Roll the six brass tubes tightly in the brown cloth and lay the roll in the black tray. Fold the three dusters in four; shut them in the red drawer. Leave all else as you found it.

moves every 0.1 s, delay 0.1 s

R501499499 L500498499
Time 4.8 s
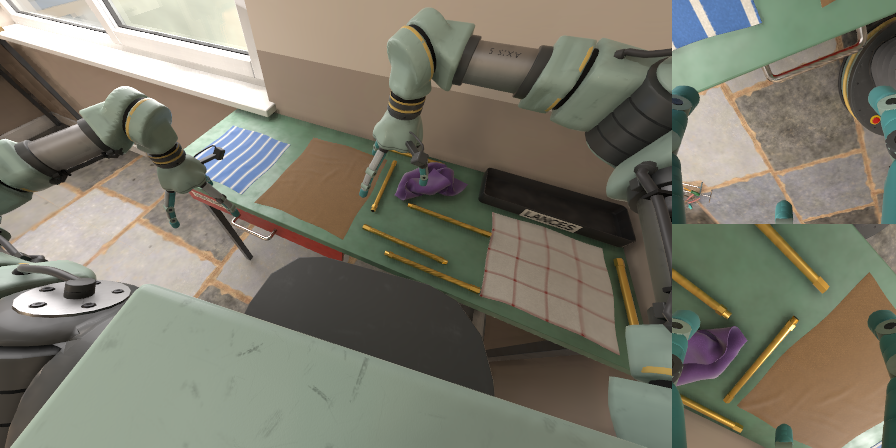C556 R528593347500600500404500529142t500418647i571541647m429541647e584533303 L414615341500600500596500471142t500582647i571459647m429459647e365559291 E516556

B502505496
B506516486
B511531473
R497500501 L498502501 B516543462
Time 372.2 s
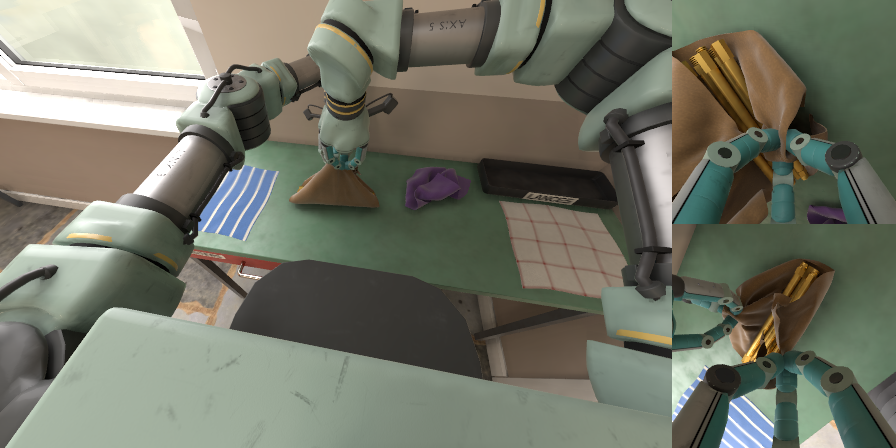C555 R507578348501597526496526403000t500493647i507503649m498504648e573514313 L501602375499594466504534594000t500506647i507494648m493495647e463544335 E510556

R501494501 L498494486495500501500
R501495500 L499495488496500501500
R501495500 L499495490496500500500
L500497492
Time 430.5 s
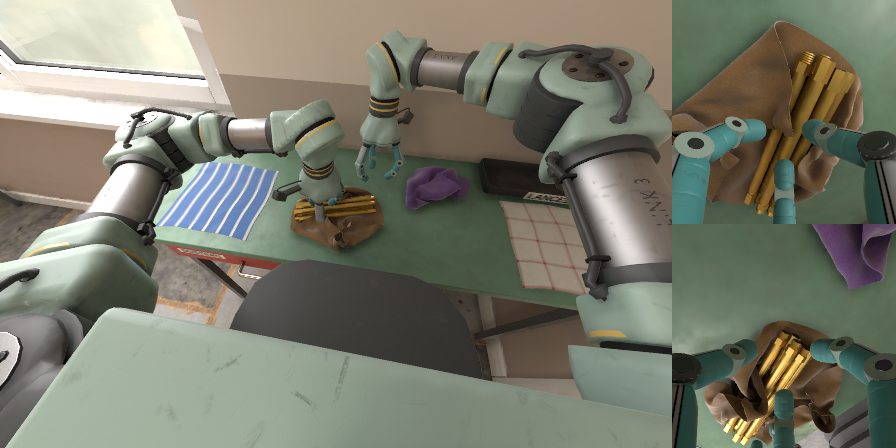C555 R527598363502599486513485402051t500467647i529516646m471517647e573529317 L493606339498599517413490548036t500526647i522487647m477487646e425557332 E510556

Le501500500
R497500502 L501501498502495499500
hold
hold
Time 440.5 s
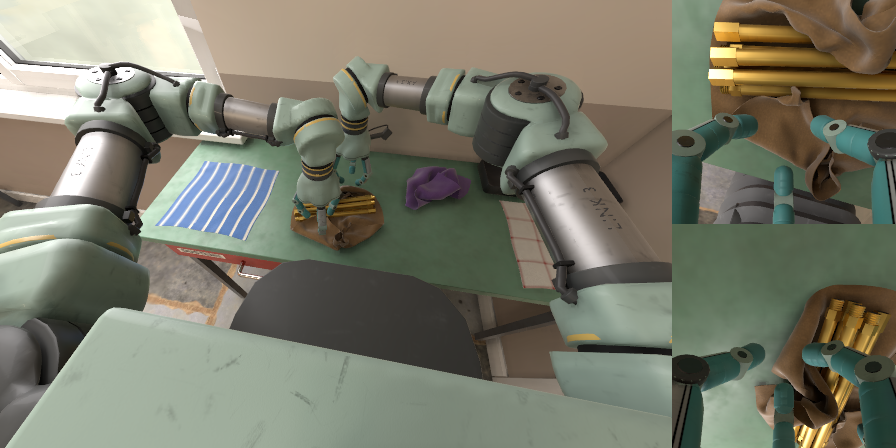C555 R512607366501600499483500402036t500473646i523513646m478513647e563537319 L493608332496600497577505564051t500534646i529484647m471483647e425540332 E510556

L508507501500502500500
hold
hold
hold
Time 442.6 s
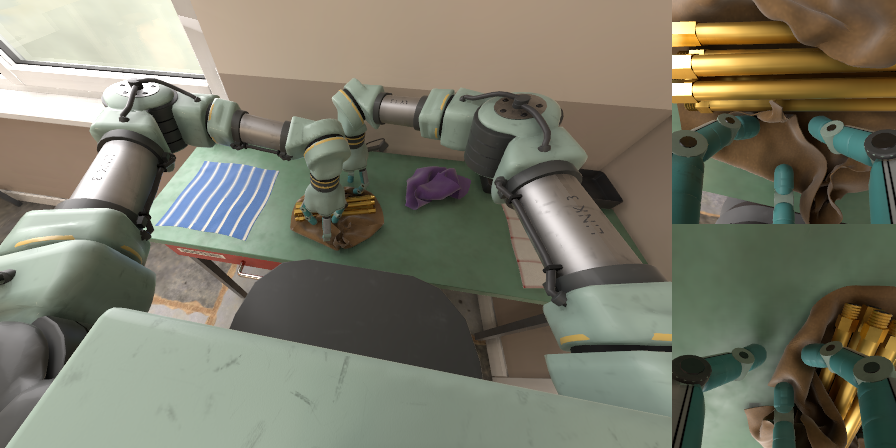C555 R512616366501600500482500402032t500476646i521512646m480512646e563542319 L495616332496600497579505561045t500531647i526485647m473485647e429545333 E510556

Rt500504500i496498500m504498500 L499499498t500494500i495503500m505503500
Rt500504500i496498500m504498500 L499499498t500494500i495503500m505503500
R501498498t500504500i496498500m504498500 Lt500494500i495503500m505503500
R501498498t500504500i496498500m504498500 L499499498t500494500i495503500m505503500
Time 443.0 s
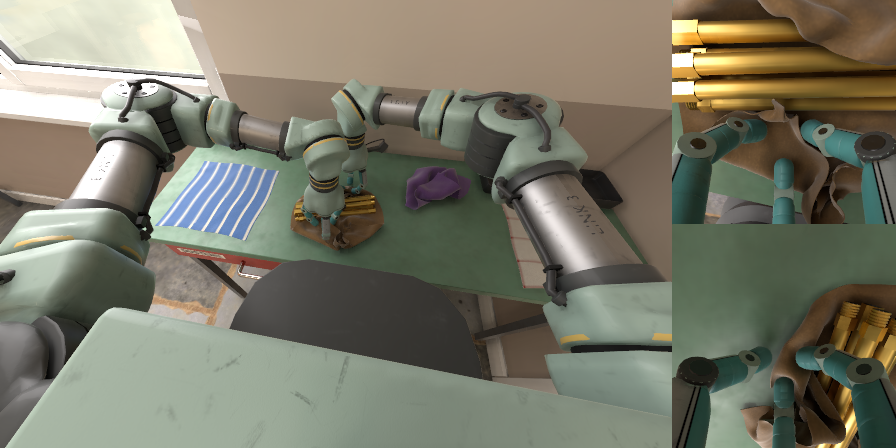C555 R511616366501600500482500402022t500481646i517510646m484509646e563542319 L495616331496600497579505561032t500524647i521488647m479488647e428545333 E510556

R501498497t500504500i496498500m504498500 Lt500494500i495503500m505503500
Rt500504500i496498500m504497500 L499498498t500494500i495503500m505503500
Rt500504500i496497500m504497500 L499498498t500494500i495503500m506503500
R500499498t500504500i496497500m504497500 Lt500494500i495503500m506503500
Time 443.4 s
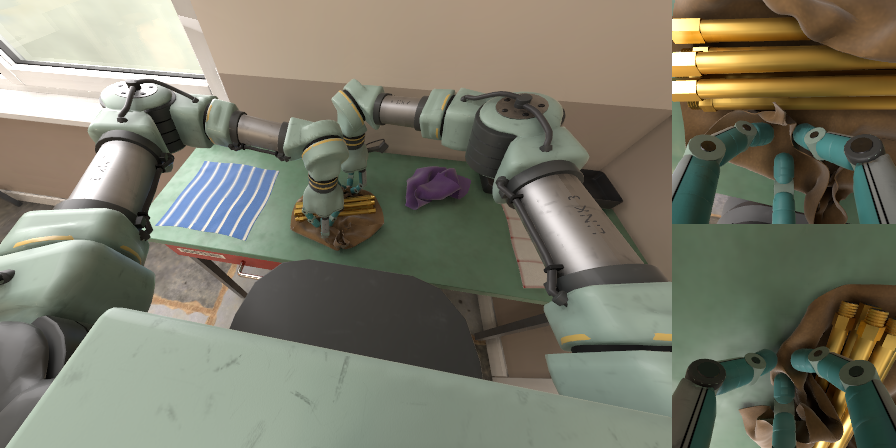C555 R512616365501600500482500402012t500485646i513508647m489507647e563542319 L495616331496600497579505561019t500517647i515491647m484491647e428545333 E510556

Rt500504500i496497500m505498500 L499499498t500494499i495503499m506503499
R500499497t500504500i495498500m505498500 Lt500494499i495503499m506504499
Rt500505500i495498500m505497500 L499499498t500494500i495503500m505503500
Rt500505500i494497499m506497499 L499499498i496502500m504503500
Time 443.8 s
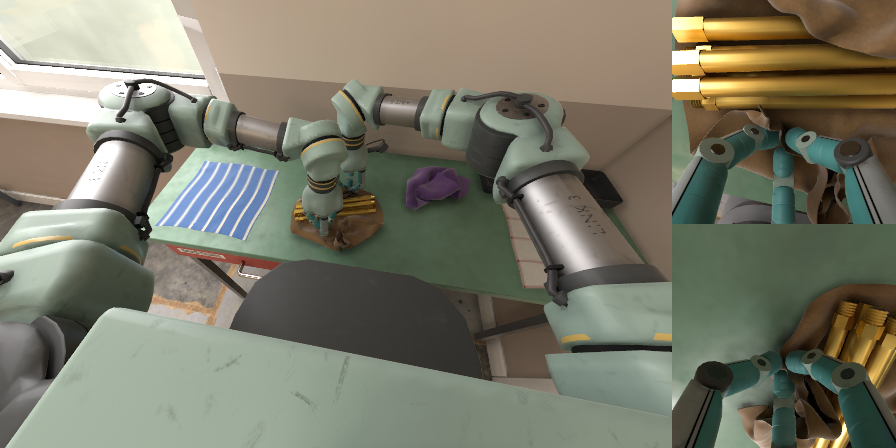C555 R511616365501600500482500402004t500490647i509505647m493504647e563542319 L494616331496600497579505561005t500510646i510495647m491494647e427545333 E510556

Rt500506500i493496499m507496499 Lt500495500i495503500m505503500
Rt500502499i494497498m503498498 L499499498t500493499i494504499m507504499
Rt500515492i481489488m519489488 L500499498t500497498i493504498m507505498
Rt500527483i468482474m533481473 Lt500495497i495503497m505504497
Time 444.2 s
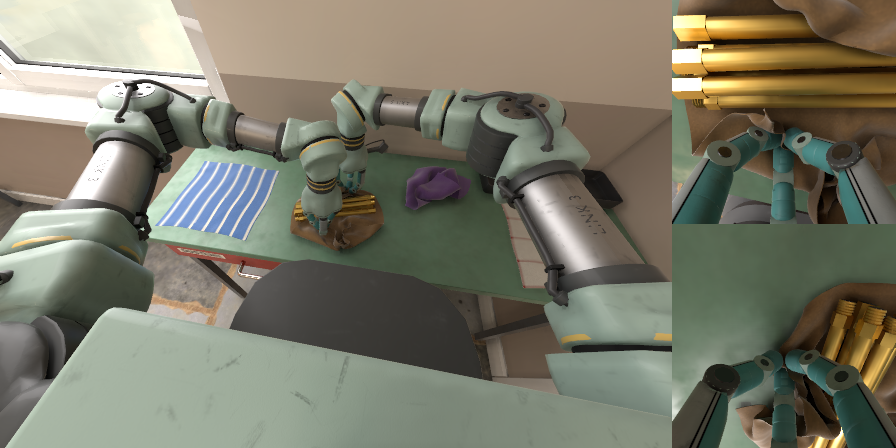C555 R511616365501600500482500402003t500490649i509505650m493504650e563542319 L494616331496600497579505561002t500508649i508495649m492495649e427545333 E510556

Rt500535475i460477460m541477459 Lt500483490i481512487m520512486
Rm540477460 Lt500472483i469518474m532518473
Lt500465475i461522461m539523460
Ri460478461 Li463523462m535524462
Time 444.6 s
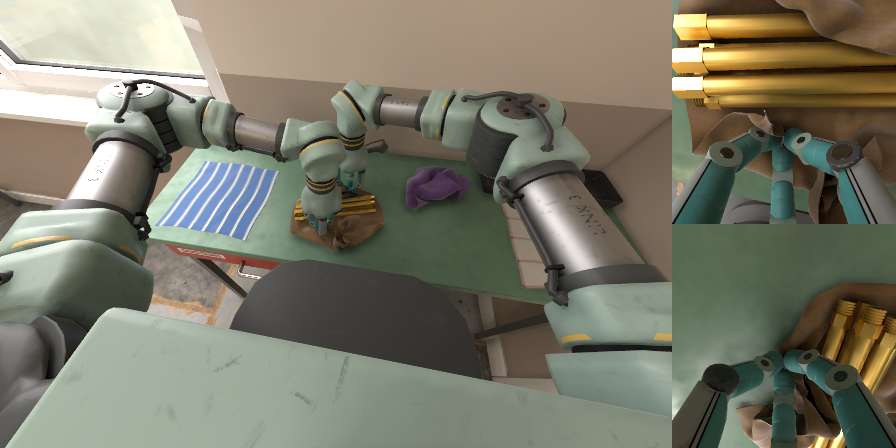C555 R511616365501600500482500402001t500491648i509504649m494503648e563542319 L494616331496600497579505561000t500507648i506495648m497495648e427545333 E510556

Lm533524463
Lm532524465
hold
hold
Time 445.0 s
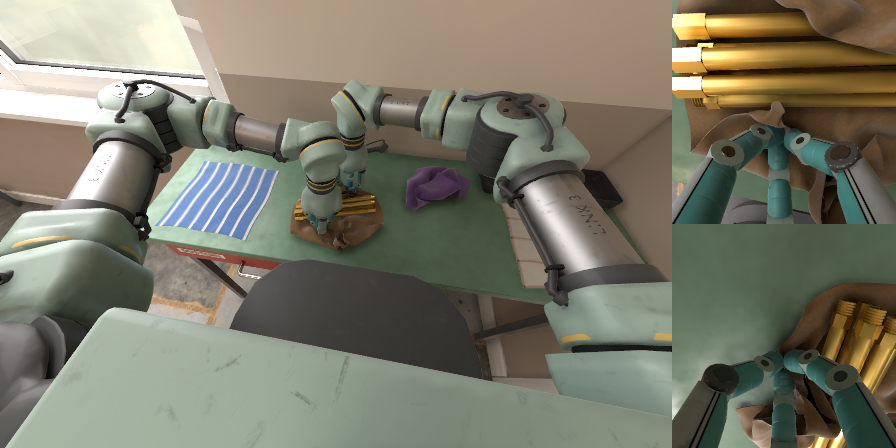C555 R511616365501600500482500402001t500491648i509504649m494503648e563542319 L494616330496600497579505561000t500507648i509498648m500495646e427545333 E510556

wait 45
R501497500 L500496498
R502495502 L499493498
R503492504 L499489497
R504489505 L498486497
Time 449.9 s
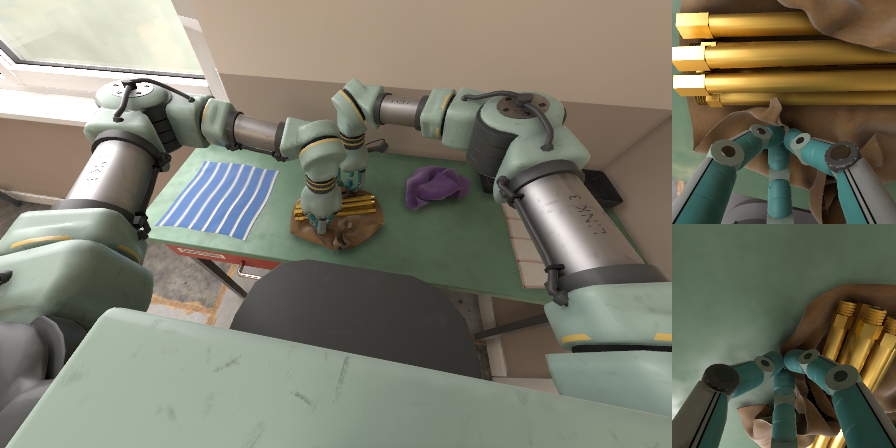C555 R512615365500600500482500402001t500491648i509504649m495504648e563542319 L493616330496600497579505561000t500507648i509498648m500495646e427545333 E510556

R504488506 L497485496500499500500
R505488507500499500500 L494486495501497500500
R506490508500498500500 L491488494501494499500
R507491508500497500500 L489490493501491499500
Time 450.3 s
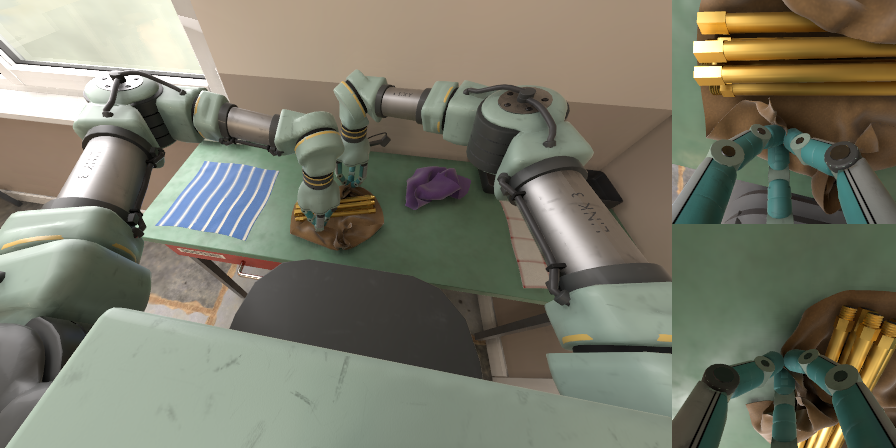C555 R513612368501600500483500402001t500491648i509504649m495504648e563540319 L492611329496600497578505562000t500507648i509498648m500494646e426542333 E510556

R508492508500496500500 L488491493501489498500
R509493508500495500500 L487492493501489499500
R510493509500495500500 L486492493502489498500
R509493509500495501500 L487493493502489499500
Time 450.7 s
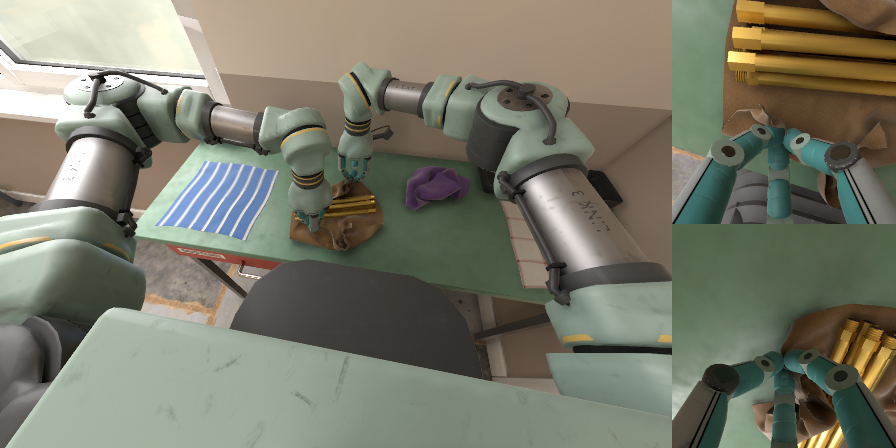C555 R515610371501600499487500401001t500491648i509504649m495504648e562539319 L488609327498600498571502570000t500507648i509498648m500494646e421542331 E510556

R508494508501495501500 L488493494502490499500
R506495505 L491495495501492499500
R505496503501497500500 L495496496
hold
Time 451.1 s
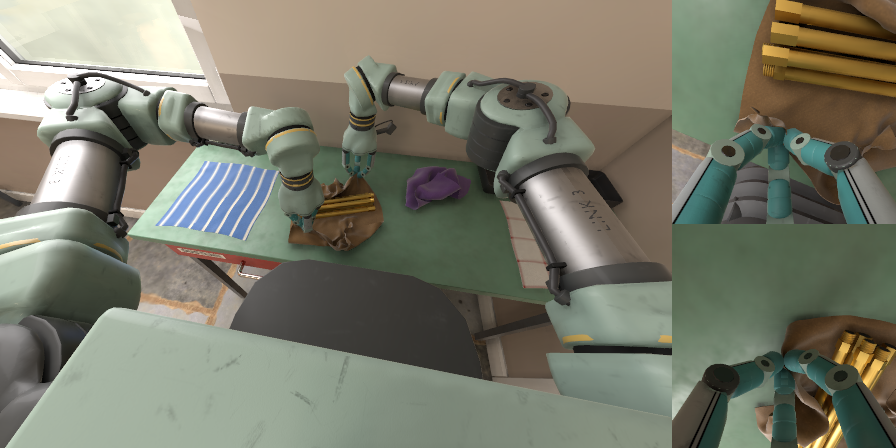C555 R517609373500600500492500400001t500491648i509504649m495504648e562539319 L485607326500600500563500577000t500507648i509498648m500495646e416542329 E510556

hold
R501498499500500500500
hold
hold
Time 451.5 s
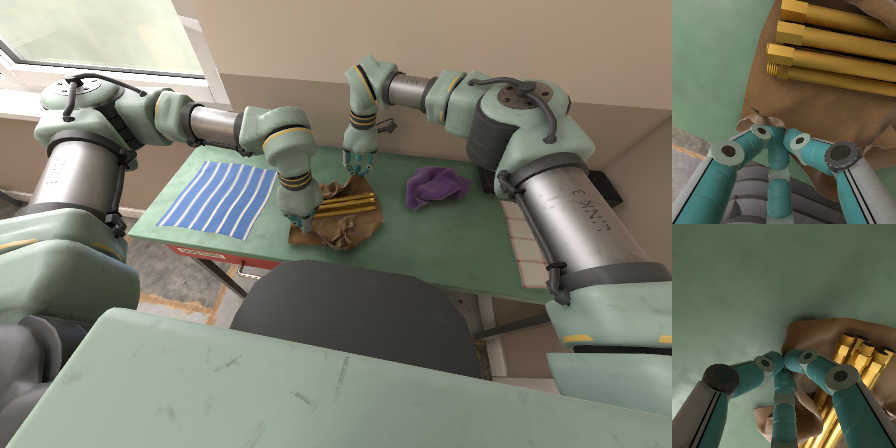C555 R518608374500600500493500400001t500491648i509504649m495504648e562538319 L484607326500600500562500578000t500507648i509498648m500495646e415542329 E510556

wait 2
R502499499 L499499498500497500500
R503499500500499500500 L497500497500494500500
R505500501500498500500 L494501496500490500500
R507500502500496500500 L492502495500487500500
